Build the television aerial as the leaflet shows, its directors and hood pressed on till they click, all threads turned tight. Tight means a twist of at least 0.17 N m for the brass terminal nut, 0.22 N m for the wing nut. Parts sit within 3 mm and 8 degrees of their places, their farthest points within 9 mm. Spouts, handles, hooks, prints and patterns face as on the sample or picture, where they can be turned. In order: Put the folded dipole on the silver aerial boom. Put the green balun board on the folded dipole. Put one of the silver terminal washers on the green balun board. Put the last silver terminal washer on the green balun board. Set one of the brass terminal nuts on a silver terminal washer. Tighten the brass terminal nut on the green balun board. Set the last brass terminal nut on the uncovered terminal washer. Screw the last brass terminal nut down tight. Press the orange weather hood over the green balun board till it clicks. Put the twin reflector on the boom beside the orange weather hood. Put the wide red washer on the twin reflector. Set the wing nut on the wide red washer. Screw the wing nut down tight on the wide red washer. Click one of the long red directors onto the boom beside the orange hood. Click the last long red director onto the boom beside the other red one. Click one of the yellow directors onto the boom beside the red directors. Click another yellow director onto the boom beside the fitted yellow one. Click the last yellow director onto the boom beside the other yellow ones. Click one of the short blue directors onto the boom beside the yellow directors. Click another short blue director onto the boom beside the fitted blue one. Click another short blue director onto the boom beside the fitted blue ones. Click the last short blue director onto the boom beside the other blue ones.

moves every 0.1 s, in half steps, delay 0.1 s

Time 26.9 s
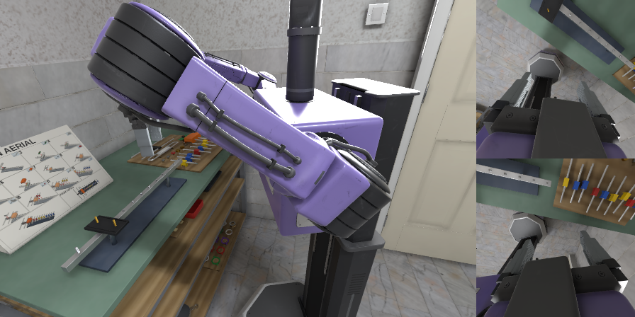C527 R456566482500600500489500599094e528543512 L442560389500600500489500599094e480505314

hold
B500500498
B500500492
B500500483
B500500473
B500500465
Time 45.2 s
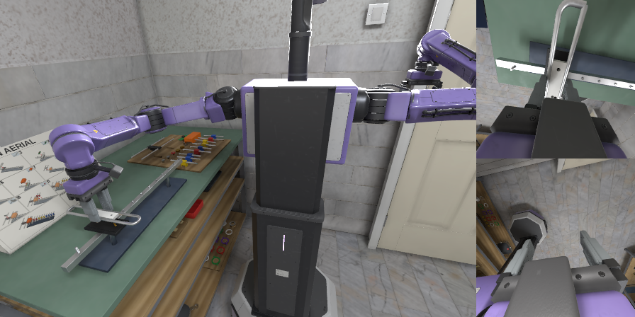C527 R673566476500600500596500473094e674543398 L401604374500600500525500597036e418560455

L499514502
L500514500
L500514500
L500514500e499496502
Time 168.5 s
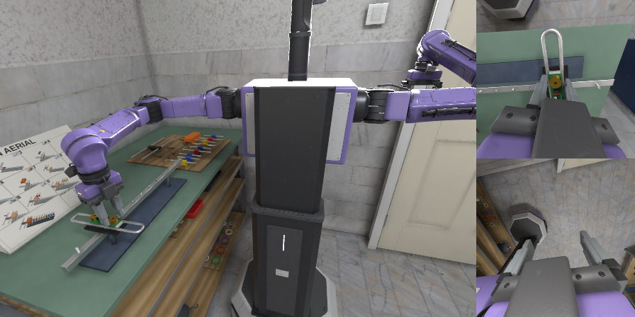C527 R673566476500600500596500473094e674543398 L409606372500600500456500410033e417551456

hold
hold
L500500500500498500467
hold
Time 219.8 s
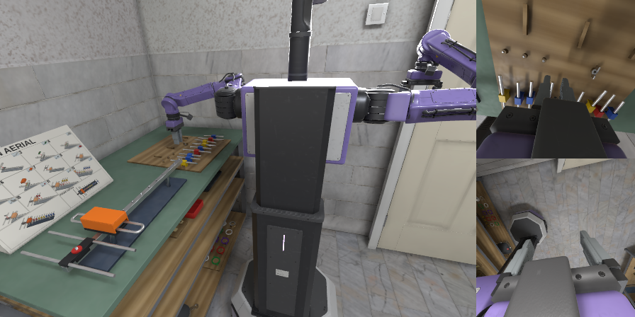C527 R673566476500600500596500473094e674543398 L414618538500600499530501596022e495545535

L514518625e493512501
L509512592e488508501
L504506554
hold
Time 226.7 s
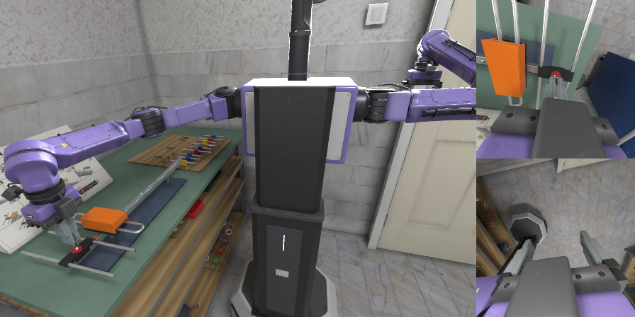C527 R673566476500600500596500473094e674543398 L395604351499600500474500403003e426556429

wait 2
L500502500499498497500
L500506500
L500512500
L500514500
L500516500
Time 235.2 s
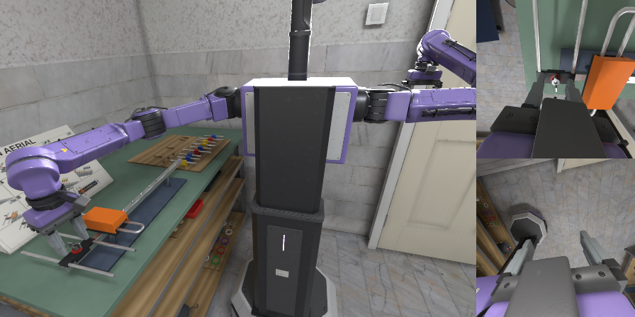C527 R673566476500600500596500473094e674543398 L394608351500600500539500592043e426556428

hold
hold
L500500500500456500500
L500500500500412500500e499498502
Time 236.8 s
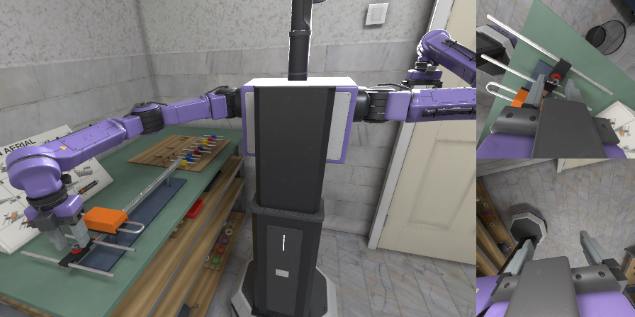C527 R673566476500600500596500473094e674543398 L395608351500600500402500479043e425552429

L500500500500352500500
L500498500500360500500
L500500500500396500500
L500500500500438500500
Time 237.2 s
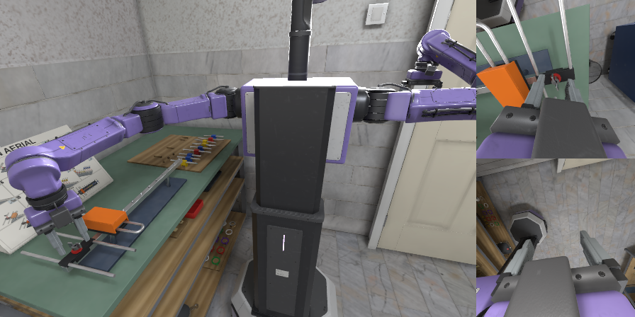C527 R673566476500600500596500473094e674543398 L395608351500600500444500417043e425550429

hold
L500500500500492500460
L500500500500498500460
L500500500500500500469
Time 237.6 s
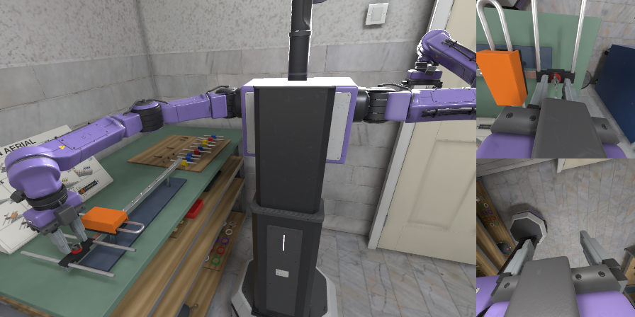C527 R673566476500600500596500473094e674543398 L395608351500600500461500408016e425550429

hold
L500500500500508500500
Re500498500 L500500500500544500500e498510504
L500500500500586500500
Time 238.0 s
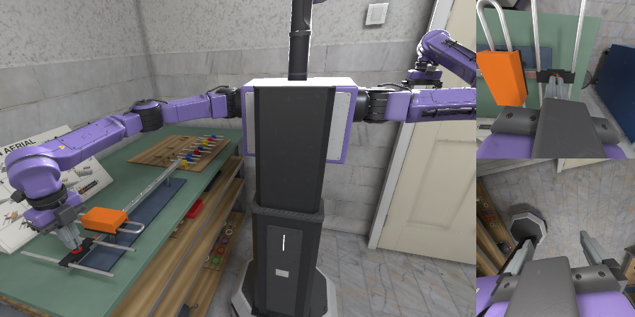C527 R673566476500600500596500473094e674543398 L395608351500600500459500409003e425550429

L500500500500622500500
L500500500500638500500e501514503
L500500500500644500500
L500500500500646500500
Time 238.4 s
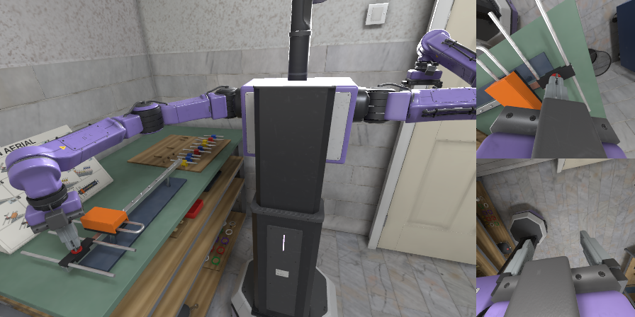C527 R673566476500600500596500473094e674543398 L395608351500600500414500448003e425551429

L500500500500648500500
L500500500500648500500e501510503
L500500500500648500500
L500500500500648500500
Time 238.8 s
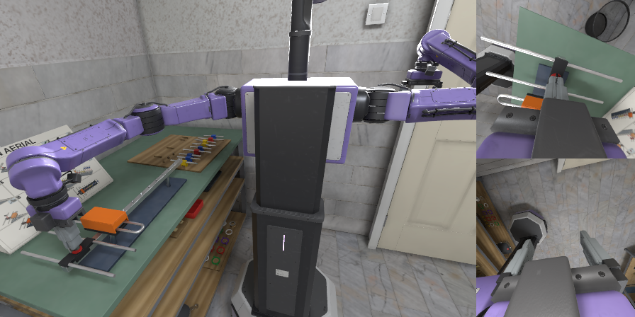C527 R673566476500600500596500473094e674543398 L395608351500600500403500524003e425552429

L500500500500648500500e502514496
L500500500500648500500
L500500500500648500500
L500500500500648500500
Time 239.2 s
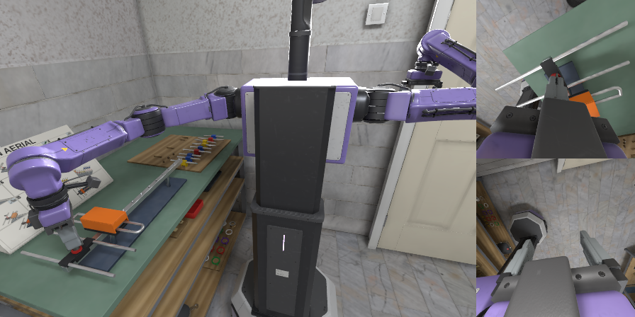C527 R673566476500600500596500473094e674543398 L395608351500600500448500585003e425554429

L500500500500648500500e503510499
L500500500500640500540
L500500500500604500500
L500500500500562500500
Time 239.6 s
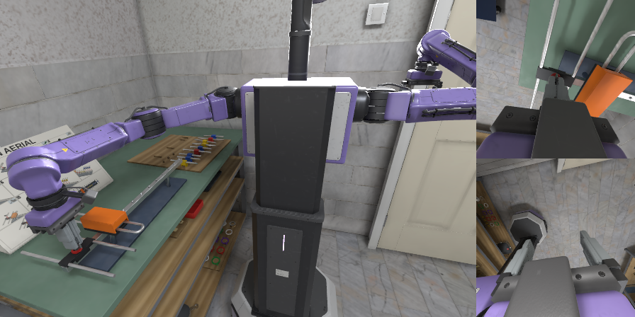C527 R673566476500600500596500473094e674543398 L395608351500600500522500598021e426556429

L500500500
hold
hold
hold
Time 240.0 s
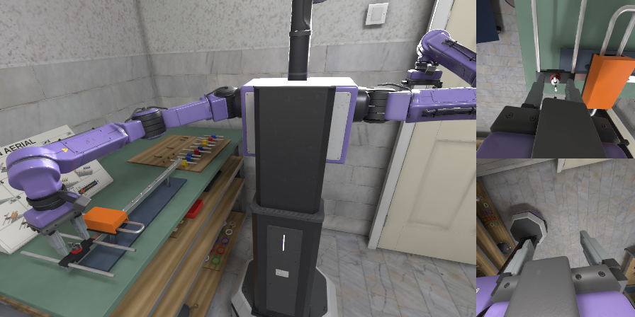C527 R673566476500600500596500473094e674543398 L395608351500600500540500592043e426556428

hold
L500498500500456500500
L500500500500412500500e499498502
L500498500500376500500
L499500502500360500500
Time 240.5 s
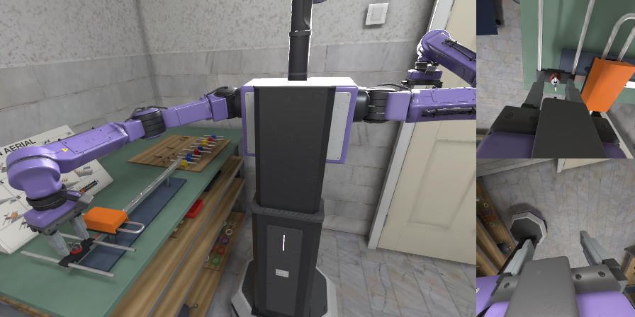C527 R673566476500600500596500473094e674543398 L395608351500600500524500597043e426555429

L500500500500356500500e498492499
L500500500500352500500
L500500500500352500500
L500500500500352500500e499492502
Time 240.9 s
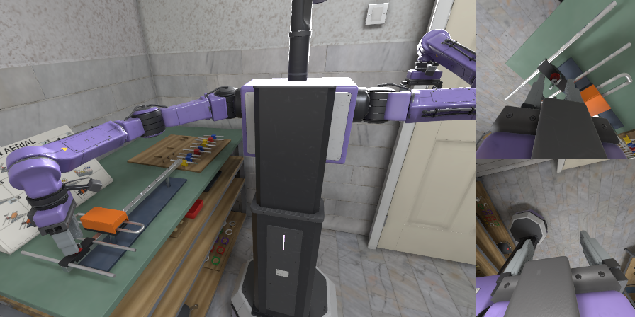C527 R673566476500600500596500473094e674543398 L395608351500600500452500587043e425554429

L500500500500352500500
L500500500500352500500
L500500500500352500500e500494500
L500500500500354500500
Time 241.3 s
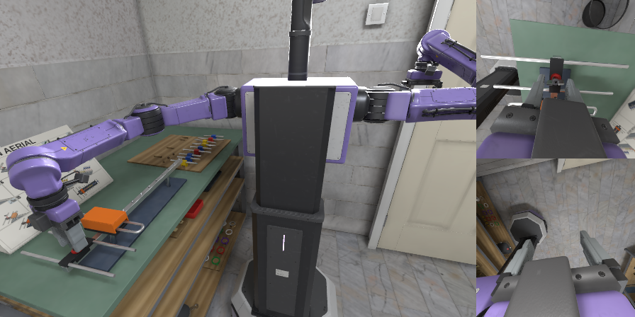C527 R673566476500600500596500473094e674543398 L395608351500600500404500527043e425553429

L500498500500354500500
L500500500500352500500
L500500500500352500500e501492498
L500500500500360500500
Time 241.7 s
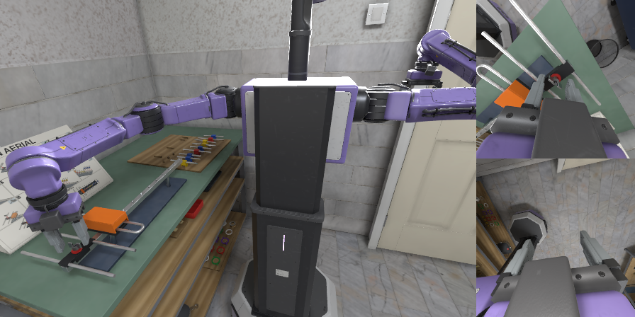C527 R673566476500600500596500473094e674543398 L395608351500600500413500452043e425551429

L500500500500396500500
hold
hold
L500498500500492500460
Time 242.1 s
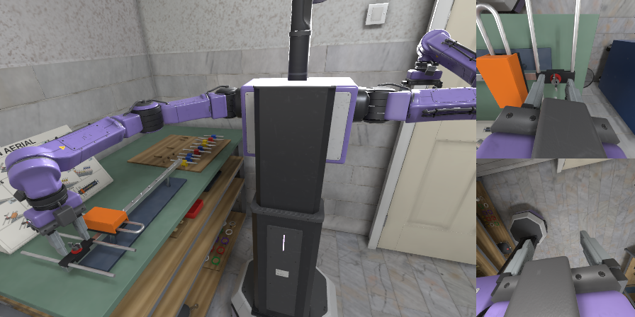C527 R673566476500600500596500473094e674543398 L395608351500600500457500410043e425550429

L500500500500498500460
L500500500500500500466
hold
L500500500500506500500
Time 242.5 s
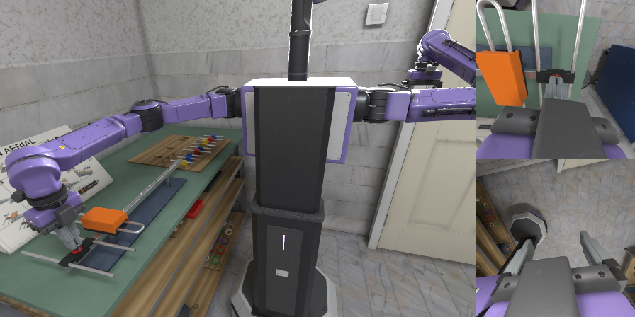C527 R673566476500600500596500473094e674543398 L395608351500600500460500408003e425550429

L500500500500542500500
L500500500500586500500e501510503
L500500500500622500500
L500500500500640500500
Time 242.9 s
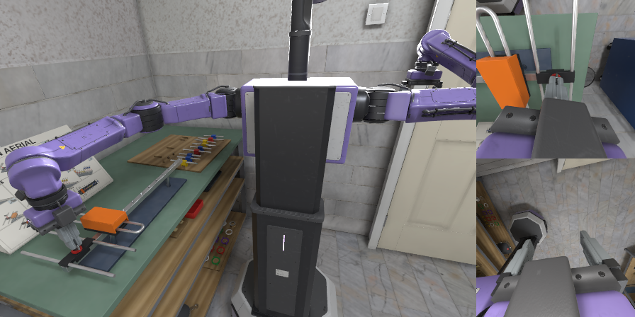C527 R673566476500600500596500473094e674543398 L395608351500600500446500416003e425550429

L500500500500644500500e501510503
L500500500500646500500
L500500500500648500500
L500500500500648500500e501512498
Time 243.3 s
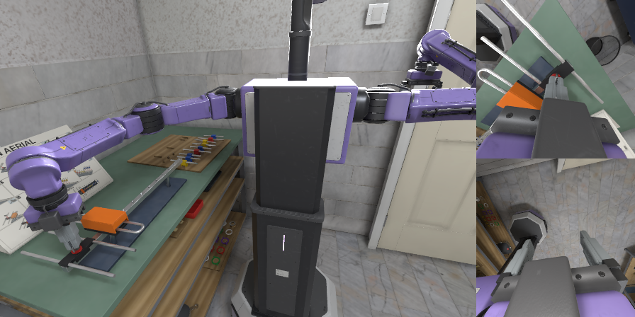C527 R673566476500600500596500473094e674543398 L395608351500600500403500475003e425552429

L500500500500648500500
L500500500500648500500
L500500500500648500500e502512496
L500500500500648500500
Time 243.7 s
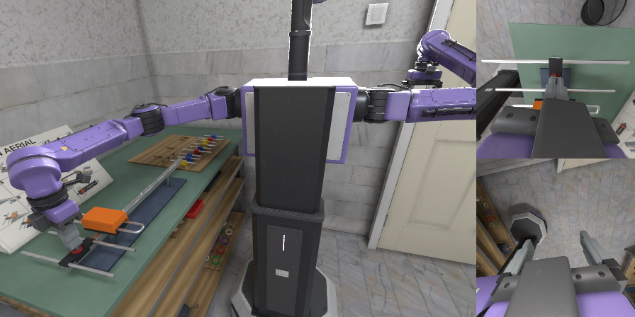C527 R673566476500600500596500473094e674543398 L395608351500600500414500551003e425553429

L500500500500648500500
L500500500500648500500e503512499
L500500500500648500500
L500500500500640500540
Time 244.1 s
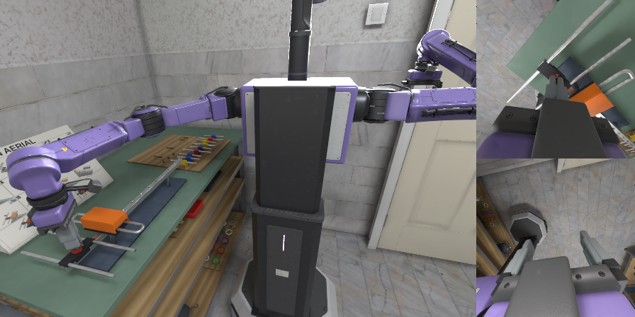C527 R673566476500600500596500473094e674543398 L395608351499600500475500597003e426555429

L500500500500604500500
L500500500500562500500
hold
hold
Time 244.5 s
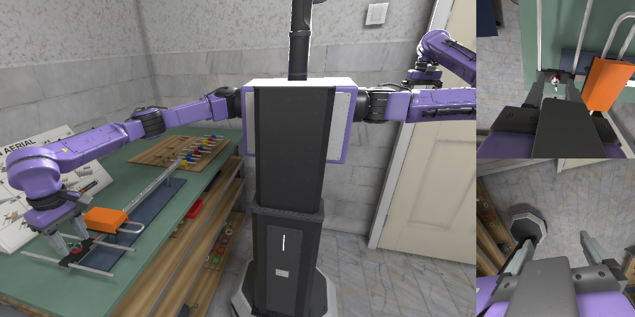C527 R673566476500600500596500473094e674543398 L395608351500600501536500593043e426556428

hold
hold
hold
L499500502500456500500e500504504
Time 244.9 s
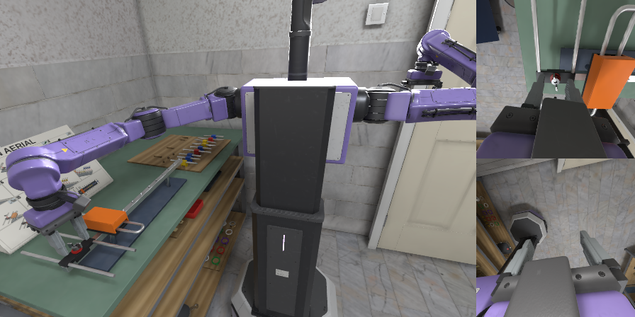C527 R673566476500600500596500473094e674543398 L395608351500600501540500592043e426556428

L499500502500412500500
L500500500500374500500
L500500500500360500500e498494504
L500500500500354500500
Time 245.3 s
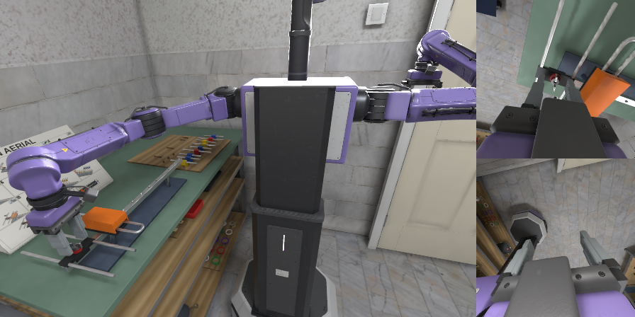C527 R673566476500600500596500473094e674543398 L395608351500600500498500600043e426555429

L500502500500354500500
L500500500500352500500
L500500500500352500500e498492499
L500500500500352500500
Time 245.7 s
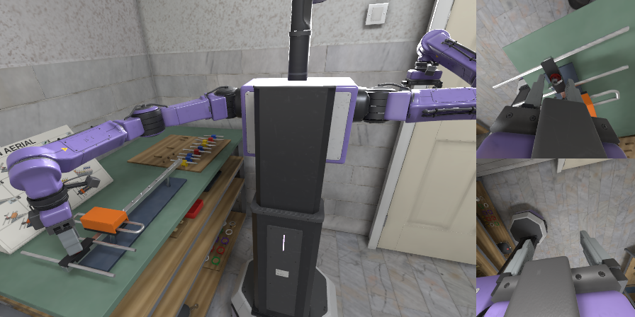C527 R673566476500600500596500473094e674543398 L395608351500600500428500569043e425554429

L500500500500352500500
L500500500500354500500
L500500500500354500500e501492503
L500500500500354500500
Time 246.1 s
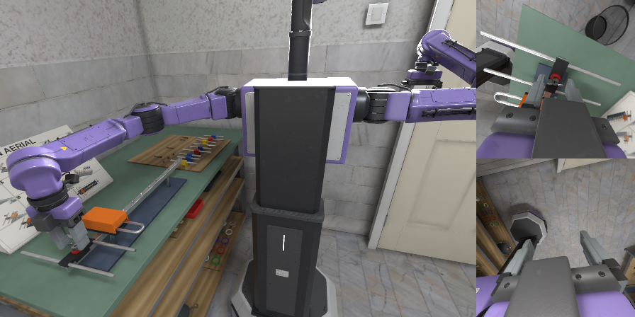C527 R673566476500600500596500473094e674543398 L395608351500600500400500498043e425552429

L500500500500352500500
L500500500500352500500e502494501
L500498500500358500500
L500500500500396500500
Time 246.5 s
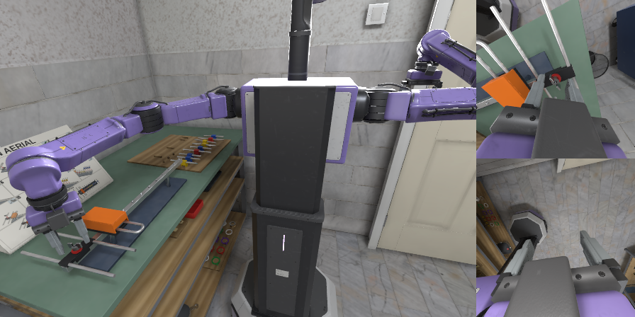C527 R673566476500600500596500473094e674543398 L395608351500600500430500428043e425551429

L500500500500438500500
hold
L500498500500492500460
L500500500500498500460
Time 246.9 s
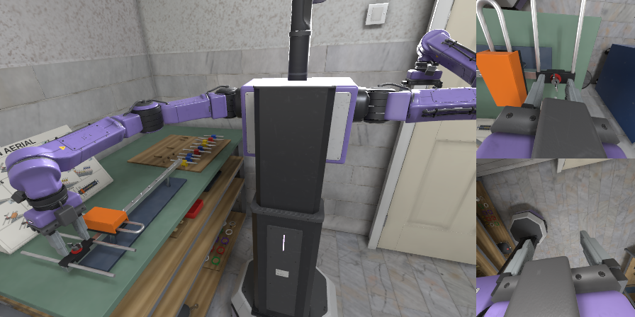C527 R673566476500600500596500473094e674543398 L395608351500600500460500408038e425550429

L500500500500500500478
hold
L500500500500508500500
L500500500500544500500
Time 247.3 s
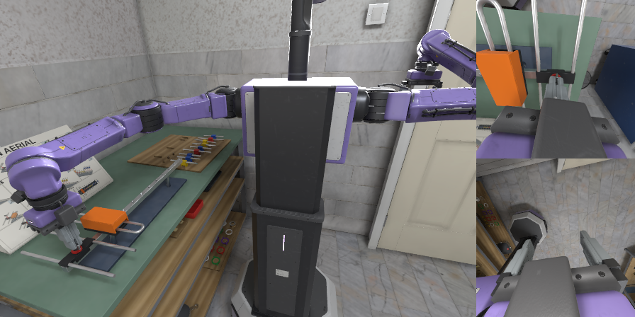C527 R673566476500600500596500473094e674543398 L395608351500600500461500408003e425550429

L500500500500586500500e501508503
L500500500500622500500
L500500500500638500500
L500500500500644500500e500510500
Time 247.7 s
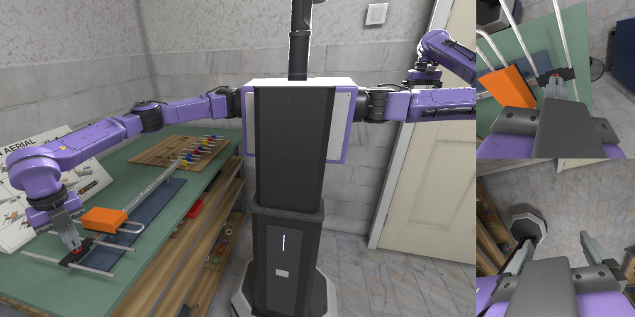C527 R673566476500600500596500473094e674543398 L395608351500600500426500433003e425551429

L500500500500646500500
L500500500500648500500
L500500500500648500500e501514498
L500500500500648500500
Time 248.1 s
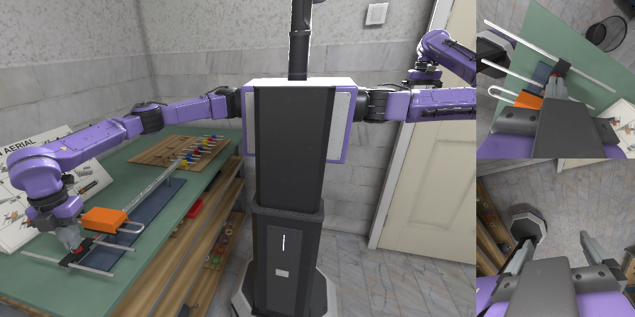C527 R673566476500600500596500473094e674543398 L395608351500600500400500504003e425552429

L500500500500648500500
L500500500500648500500
L500500500500648500500e502510496
L500500500500648500500
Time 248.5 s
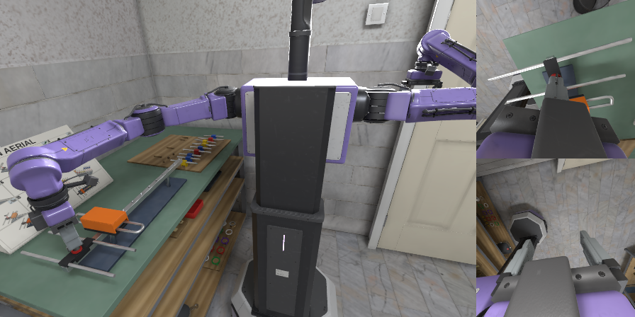C527 R673566476500600500596500473094e674543398 L395608351500600500432500574003e425554429

L499500502500648500500e502518496
L499500502500648500500
L499500502500640500540
L499500502500604500500
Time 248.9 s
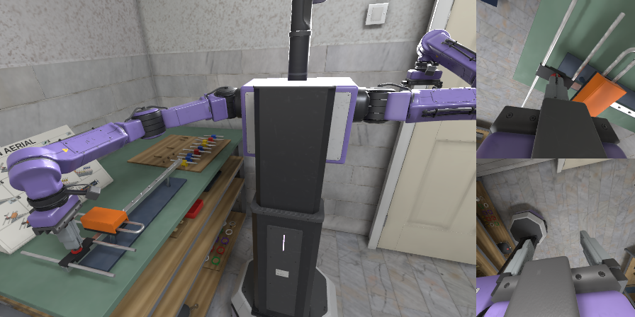C527 R673566476500600500596500473094e674543398 L395608351500600500504500600003e426556429

L500500500500562500500
hold
hold
hold
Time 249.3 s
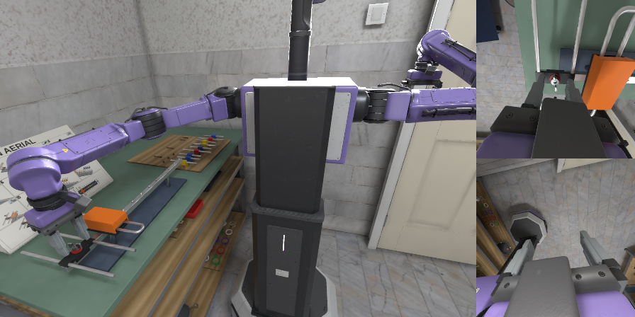C527 R673566476500600500596500473094e674543398 L395608351500600501539500592043e426556429

hold
hold
L500500500500456500500
L500500500500412500500e499498502
L500500500500374500500
